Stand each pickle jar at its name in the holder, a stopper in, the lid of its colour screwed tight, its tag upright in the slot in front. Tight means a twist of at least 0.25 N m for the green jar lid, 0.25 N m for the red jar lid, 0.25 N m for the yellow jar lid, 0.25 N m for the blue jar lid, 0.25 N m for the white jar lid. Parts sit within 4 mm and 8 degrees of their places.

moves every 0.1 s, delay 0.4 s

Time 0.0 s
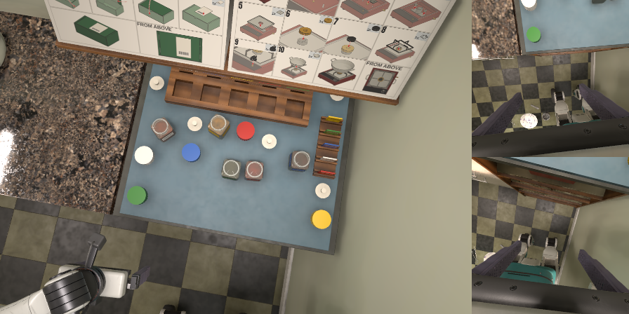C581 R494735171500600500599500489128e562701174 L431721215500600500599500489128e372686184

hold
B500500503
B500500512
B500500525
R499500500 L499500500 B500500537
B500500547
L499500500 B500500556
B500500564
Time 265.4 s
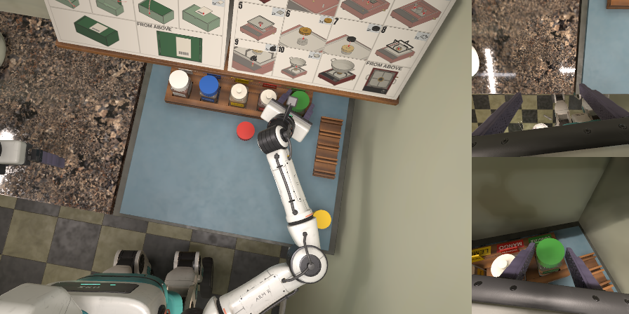C581 R551758333530570565591500457069e547716214 L376721280500600500600500498128e318686243

R498499500500468500500
R497499500501468500500
R496500500501474500500
R497500500501482500500
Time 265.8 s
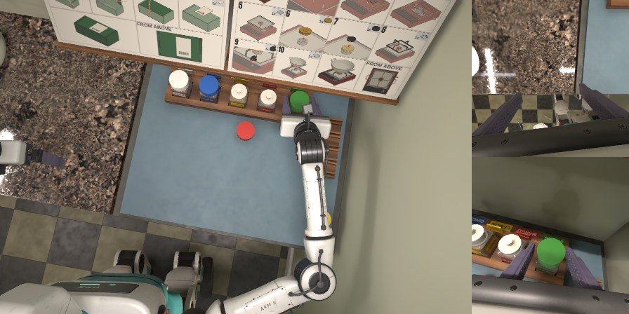C581 R550758333495570571600500506069e548717211 L376721280500600500600500498128e318686243

R498500500500490499500
hold
hold
R501500500500500500500
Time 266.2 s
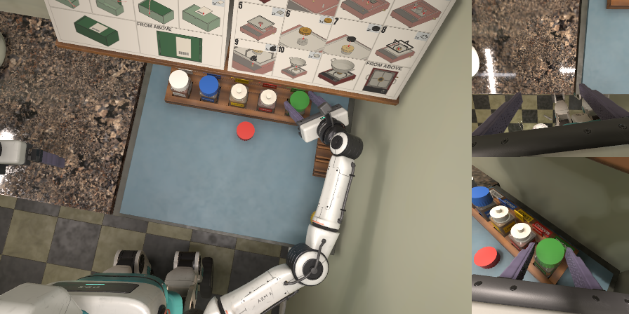C581 R549758333464569563587501549069e542719222 L376721280500600500600500498128e318686243

R501500500
hold
R500500500500500500460
R500500500500500500460
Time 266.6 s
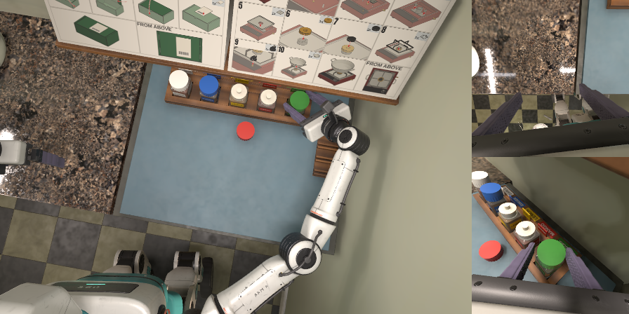C581 R548758333463569561585500552069e541718224 L376721280500600500600500498128e318686243

R500500500500500500460
hold
R500500500500500500490
R500500500500500500490
R500500500500500500490
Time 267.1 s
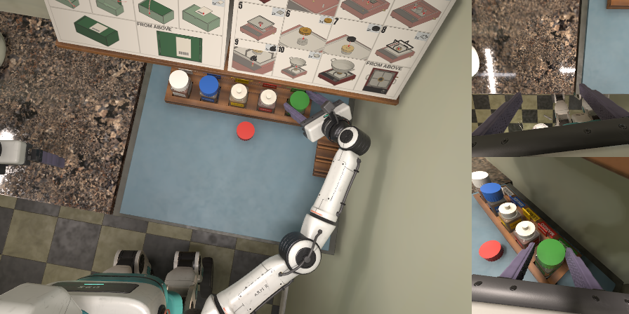C581 R548758333462569561585500552057e540718225 L376721280500600500600500498128e318686243

R501500500500504499500
R501501500500510499500e514500480
R503501501500518499500
R504502501500525499500
R504502500500529500500
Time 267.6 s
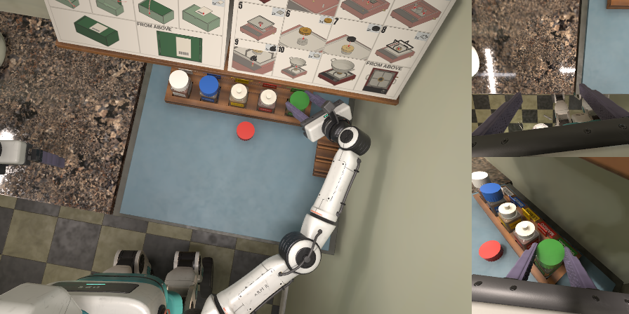C581 R549758333463569562586501551057e541719223 L376721280500600500600500498128e318686243

R503502500500530500500
R503502499499530500500
R503503499499530500500
R503503499499531500500
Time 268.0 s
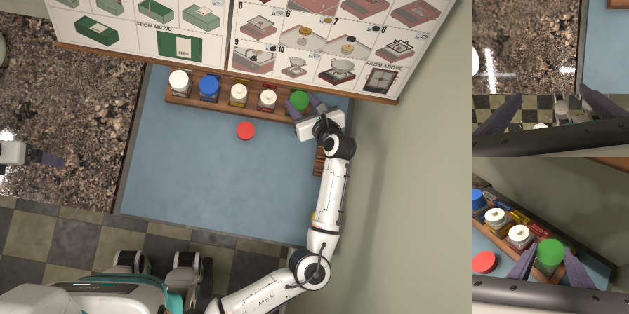C581 R549758333484569570597500522057e548718211 L375721280500600500600500498128e318686243

R503502499499534501500
R503502498500536501500
R503502498500536501500
R503502498499535501500
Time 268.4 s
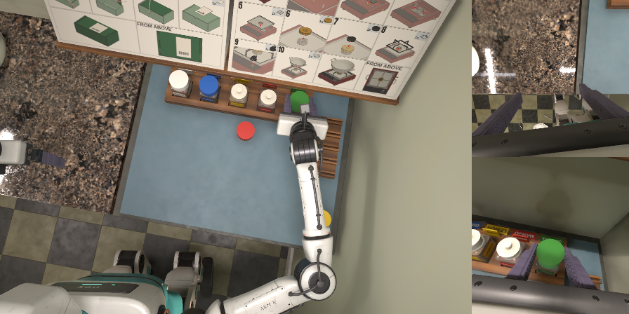C581 R550758333522569569596500470057e548716213 L375721280500600500600500498128e318686243

R502502498500528501500
R501502498500519500500
R500501498500510500500
hold
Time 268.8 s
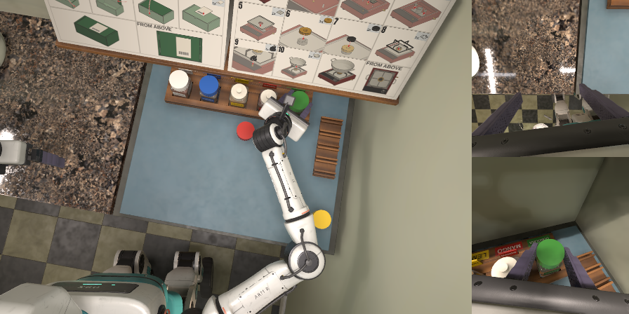C581 R552758333551569552571500430057e538715229 L376721280500600500600500498128e318686243

hold
R500501500499500501514
R500501500499500501512
hold
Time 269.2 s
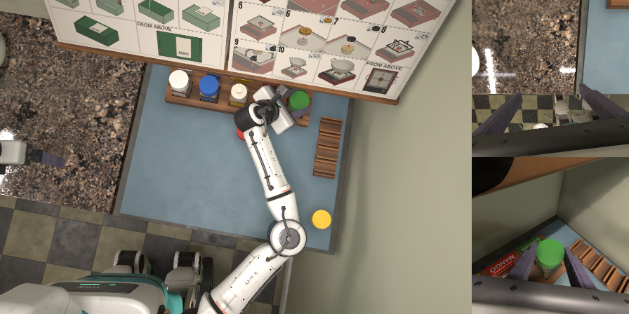C581 R552758332562569538552500415057e532716235 L376721280500600500600500498128e318686243

hold
hold
R500500500
hold
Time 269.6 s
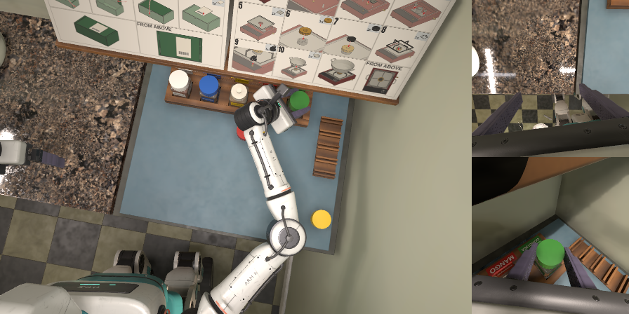C581 R552758332561569538552501415065e532716235 L376721280500600500600500498128e318686243

R500499500500497500500
R500499501500492499500
R500499501500482499500e520498477
R499500502500472500500
R498500501500466501500
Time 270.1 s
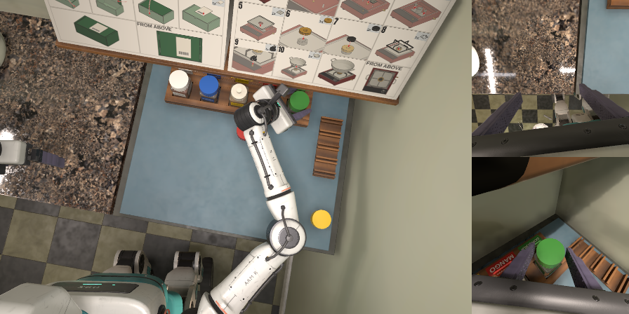C581 R552758332561569538553500415069e533716234 L376721280500600500600500498128e318686243

R497500501500463501500
R497501501500463500500
R497500502500465500500
R498500501500467501500
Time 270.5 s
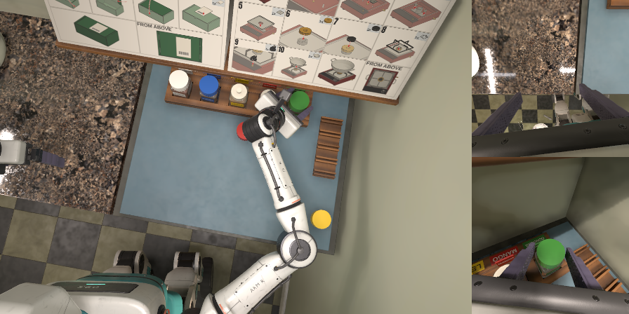C581 R551758333542569558581500441069e543716221 L376721280500600500600500498128e318686243

R498499500500468500500
R498499500500468500500
R497500500500468500500
R497500500500469500500
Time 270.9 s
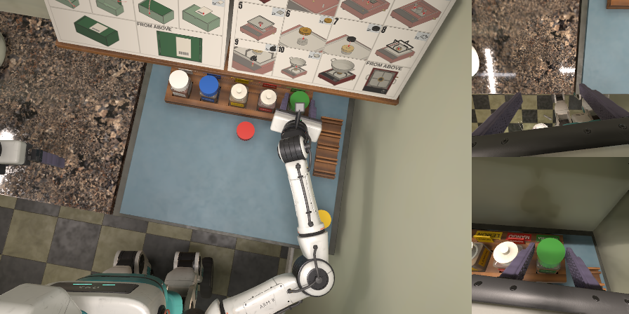C581 R550758333511570571599500485069e549717210 L376721280500600500600500498128e318686243

R497500500501475499500
R497499500501483499500
R499499500500492499500
R500500500
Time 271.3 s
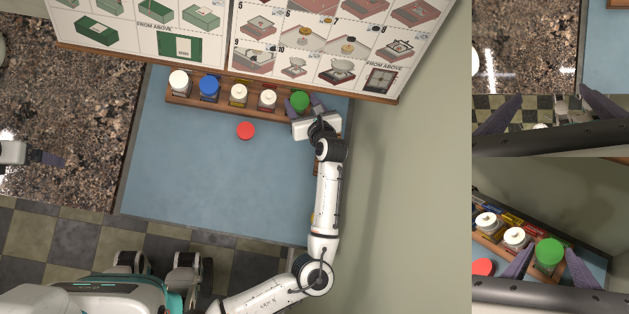C581 R550758333477570568595500532069e545719217 L376721280500600500600500498128e318686243

hold
hold
R500501500500500500500
R500500500500500500460
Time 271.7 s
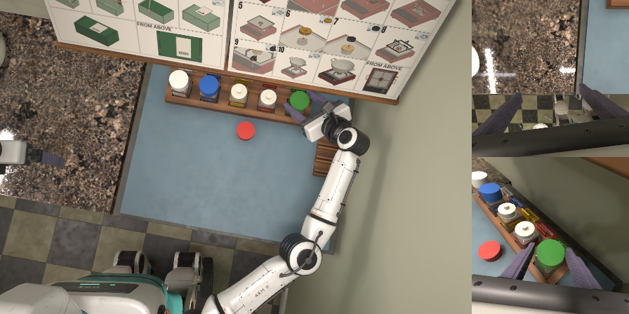C581 R548757333463569562585500552069e541719224 L375721280500600500600500498128e318686243

R500500500500500500460
R500500500500500500460
R500500500500500500460
R500500500500501500490
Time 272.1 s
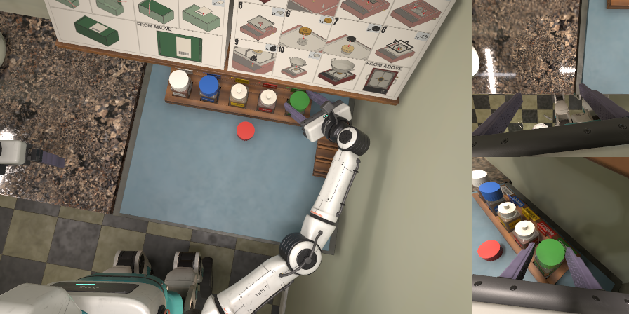C581 R549758333463569562586500552069e541719224 L376721280500600500600500498128e318686243

R500501500500505500490
R501502500499510500490
R502503500499519500500e516497474 Le500500499
R503503500499527500500
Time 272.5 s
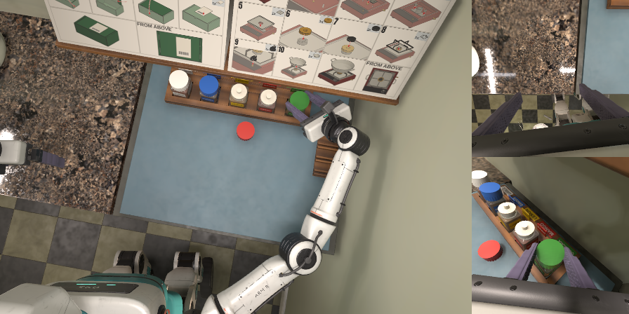C581 R549758333463569562586500552057e541719224 L376721280500600500600500498128e318686243

R503503500499530500500
R502504500499530500500
R502504499499530501500
R502504499499531501500
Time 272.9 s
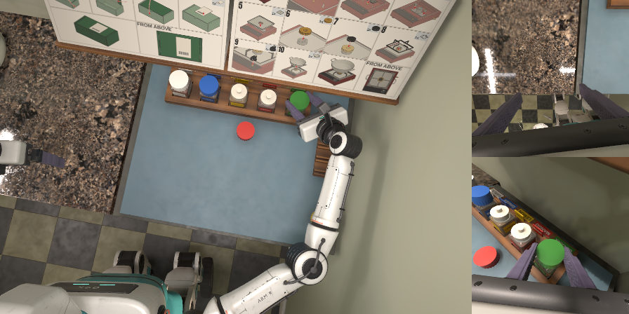C581 R549758333478569569595500531057e547718213 L375721280500600500600500498128e318686243

R502504499499533501500
R502504499499535501500
R502503498499536501500
R502503498499536501500
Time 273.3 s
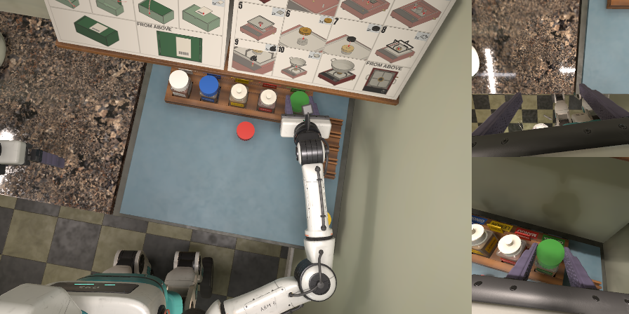C581 R550758333512569572599499484057e548716211 L376721280500600500600500498128e318686243

R502503498499533501500
R501503498500525501500
R500503498500515501500
R500503499500507501500
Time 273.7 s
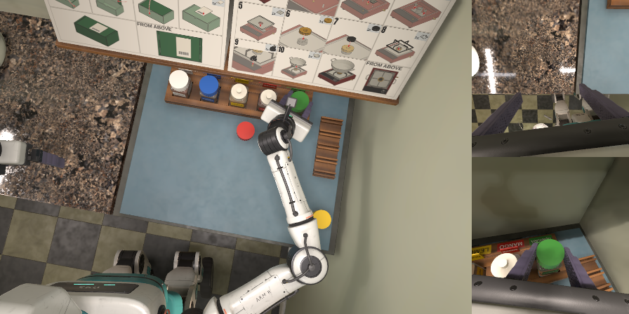C581 R551758333547569556577499436057e540715226 L376721280500600500600500498128e318686243

hold
hold
R499503500499500501514
R499503500499500501512
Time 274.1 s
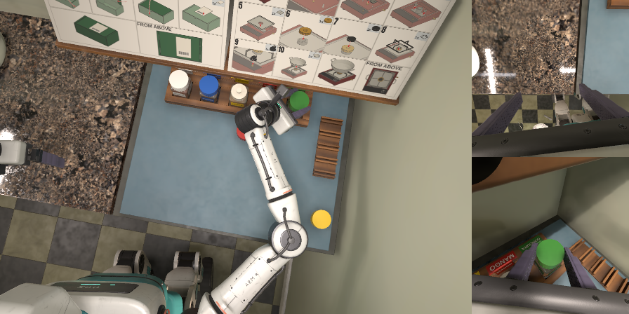C581 R552758332562569538553500415057e532715235 L376721280500600500600500498128e318686243

hold
hold
R500499500500499500500
R500498500500495500500
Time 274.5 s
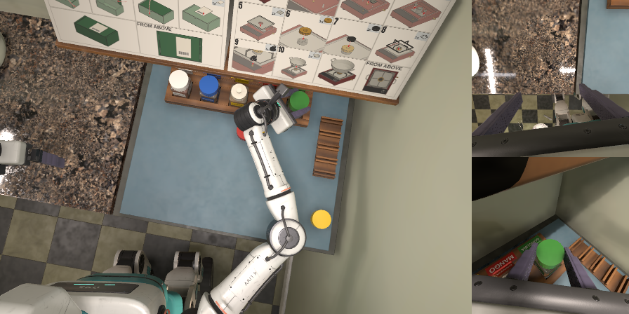C581 R552758332561569538553500415069e532716235 L376721280500600500600500498128e318686243

R500499500500488500500
R500500501500478500500
R499500502500469501500
R498500502500465501500
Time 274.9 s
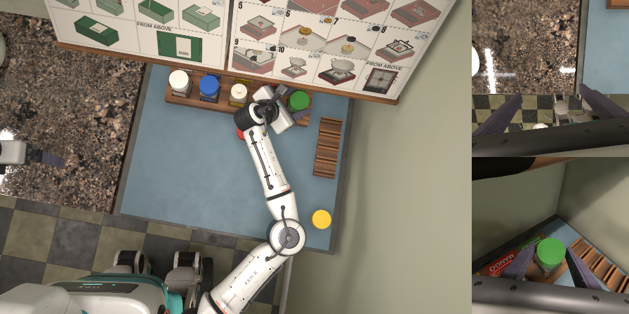C581 R551758332560569540555500417069e533716234 L375721280500600500600500498128e318686243

R497500501500463500500
R497501501500464500500
R498500501500466501500
R498499501500467501500
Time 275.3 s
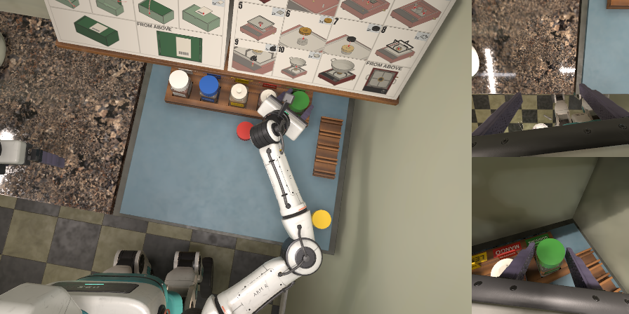C581 R551758333538570561585500447069e544717219 L376721280500600500600500498128e318686243

R498500500500468500500
R498500500500469500500
R497500500500469500500
R496500500501471500500
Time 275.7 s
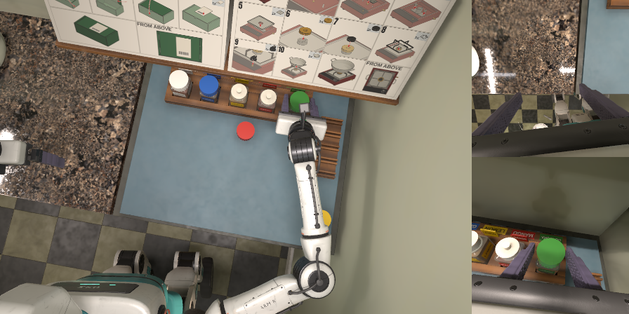C581 R550758333502570571600500497069e549718210 L376721280500600500600500498128e318686243

R496500500501478500500
R498500500501487499500
R500500499500494499500
hold
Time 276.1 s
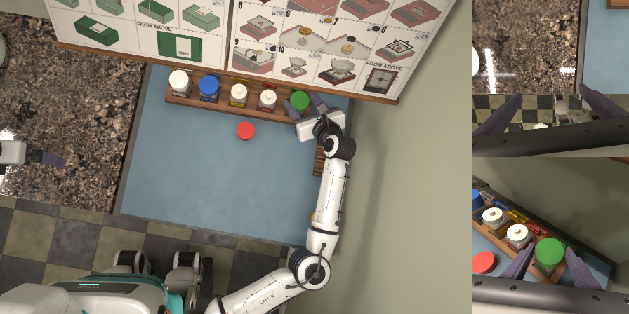C581 R549758333470570565591501541069e544720219 L376721280500600500600500498128e318686243

hold
hold
R500500500500501500460
R500500500500501500460
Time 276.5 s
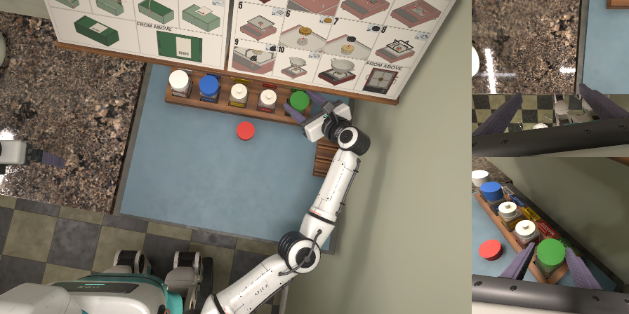C581 R548758333462569561585500553069e540719225 L376721280500600500600500498128e318686243

R500500500500500500460
R501500500500500500460
R500500500500500500490
R500500500500500500490
R500500501500502499490
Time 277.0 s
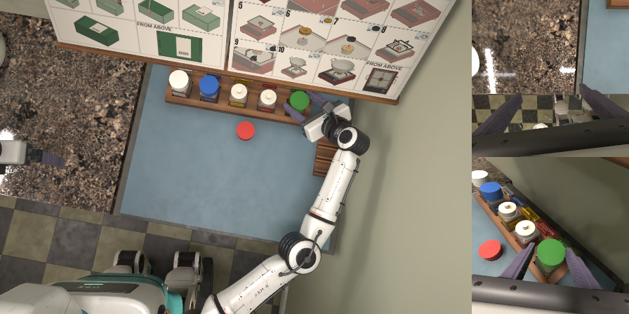C581 R549758333462569561585500552057e540719225 L376721280500600500600500498128e318686243

R501501501500507499500e510499485
R502501501500513499500
R503502501500522499500
R504502501500528499500
R504502500500530499500
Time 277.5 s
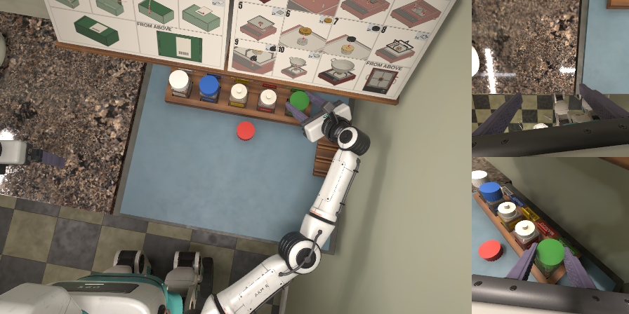C581 R548758333464570562587500550057e542719222 L376721280500600500600500498128e318686243

R503502500500530500500
R503503499500530500500
R503503499500531500500
R503503499499533501500e491496521
